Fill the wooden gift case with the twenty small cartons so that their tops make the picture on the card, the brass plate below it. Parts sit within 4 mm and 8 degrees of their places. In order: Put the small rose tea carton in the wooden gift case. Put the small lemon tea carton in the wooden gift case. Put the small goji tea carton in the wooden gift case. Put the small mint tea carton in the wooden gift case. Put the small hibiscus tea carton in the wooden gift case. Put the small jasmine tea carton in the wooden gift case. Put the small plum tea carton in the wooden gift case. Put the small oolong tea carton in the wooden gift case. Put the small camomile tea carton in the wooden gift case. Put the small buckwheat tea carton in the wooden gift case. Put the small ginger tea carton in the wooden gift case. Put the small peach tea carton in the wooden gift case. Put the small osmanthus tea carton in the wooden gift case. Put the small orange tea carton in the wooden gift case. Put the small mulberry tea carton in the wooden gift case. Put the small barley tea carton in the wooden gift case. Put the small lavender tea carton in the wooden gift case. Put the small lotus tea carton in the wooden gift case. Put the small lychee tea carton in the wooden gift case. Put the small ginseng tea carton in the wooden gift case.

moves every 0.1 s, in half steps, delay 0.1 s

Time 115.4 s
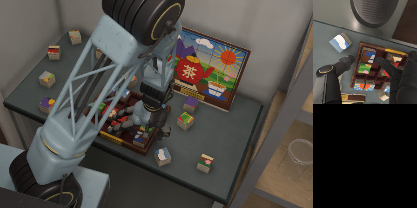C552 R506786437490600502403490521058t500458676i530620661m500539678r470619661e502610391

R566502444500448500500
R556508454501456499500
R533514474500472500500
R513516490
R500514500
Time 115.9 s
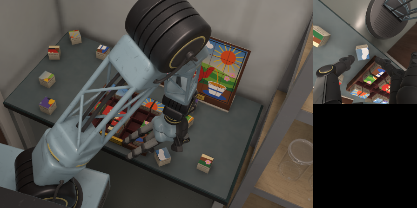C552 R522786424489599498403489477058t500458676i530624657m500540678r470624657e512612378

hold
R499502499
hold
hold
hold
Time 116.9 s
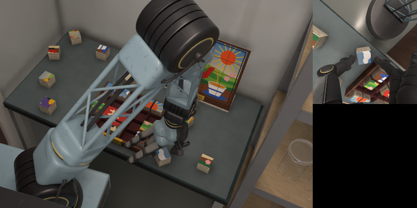C552 R522792424489599498403489476052t500461676i530624657m500536678r470624657e516616383

R500508500t500505500m500494500
R500504500t500505500m500494500
R500496500t500501500m500499499
R500474500499502499500t500502499i500498502m500495498r500498502e475480491
R499450501499504499500i500494505r500495504e459466475
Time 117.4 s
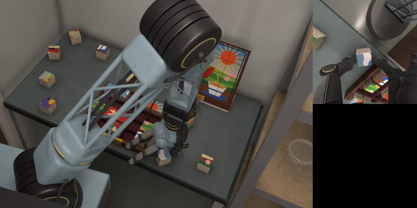C552 R522794424489599498403489476042t500466676i530624657m500531679r470624657e517617384

R490440515500522500500m500495499r500495504e452462477
R484446532500544500500i500495504r500496504e452468491
R478460552500566500500i500495504r500494504e450474512
R471466565500578500500t500503500i500495504e450480526
R467474569501582501500e450484538
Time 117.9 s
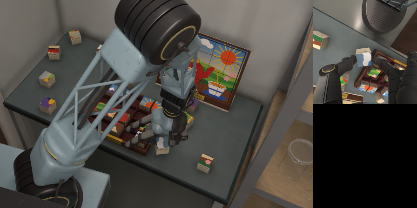C552 R520782430490599500401490505041t500465675i530617663m500530678r470618663e505609382

R465480573501582501500r500498501e451488545
R466486572500578500500e454492545
R467488569500570500500e457496545
R468492565501566501500e457498545
R472494563501562501500e457500545
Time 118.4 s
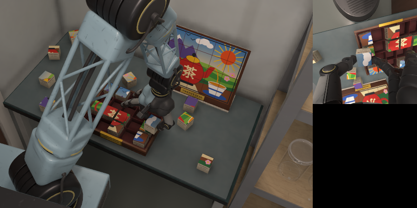C552 R511777448492600506428490568041t500465676i530614666m500530678r470613666e493606393

R472496560500560500500e457502545
R471498559500558500500
R472498558500558500500
R472500555500558500500
R474502553500558500500
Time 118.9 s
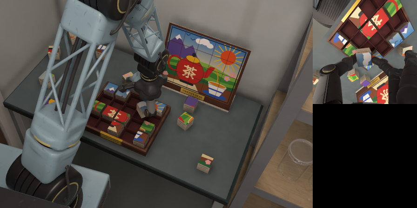C552 R504776464496600509474490596041t500465676i530614666m500530678r470613666e481607405

R475502552500558500500
R477504551500558500500
R477504551501560499500
R477508548500558497500
R477510545499556499500
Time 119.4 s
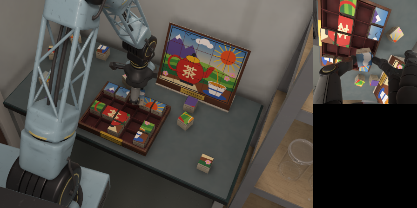C552 R498777477501600509526491596041t500465676i530614666m500530678r470613666e468609416

R483514534500544500500
R493516518
R500514503
R501510499
R499506499500500500500
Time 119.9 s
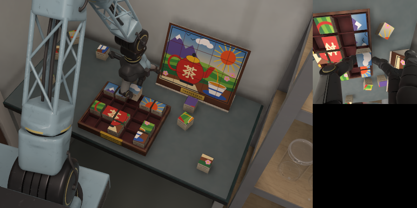C552 R494780484505600508553491584041t500465676i530614666m500530678r470613666e460613425

hold
hold
hold
R500516500
R500532500
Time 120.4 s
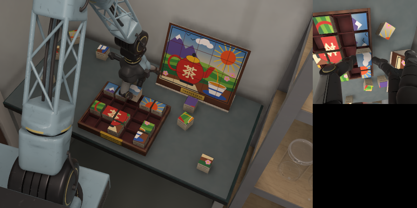C552 R494781484505600508554491584041t500465676i530614666m500530678r470613666e461613425

R501540501
R501536501
R500528500
R500520500
R500510500
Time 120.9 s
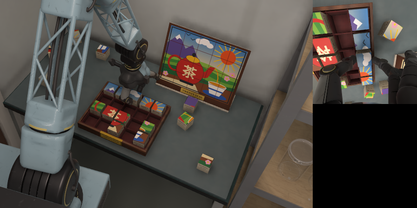C552 R494790484505600508554491584041t500465676i530614666m500530678r470613666e464618431

hold
hold
R500502500t500502500m500497500
Rt500501500m500499500
R500504500t500499500m500500499
R500504500m500501500
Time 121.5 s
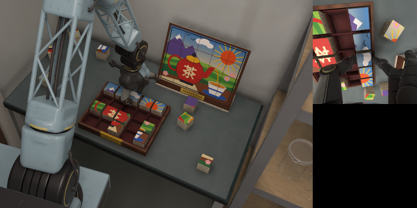C552 R494791484505600508553491584042t500465676i530614666m500530678r470613666e464619432

Rt500499500m500501500
Rt500499500m500501500
R500482497t500497500m500503500
R497464503t500493500i500503497m500507500r500504497
R483460522t500494500i500507495m500507500r500508495
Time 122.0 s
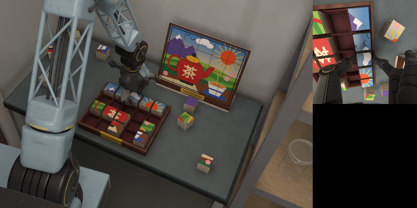C552 R494791484505600508554491584045t500464676i530614666m500532678r470613666e464619432

R467470546497500500500t500496500i500508493r500508495
R461482569496504501500i500507495r500506495
R464488577494508503500i500504497r500503497
R476496579494516503500m500501500r500503497
R492504578496522504500
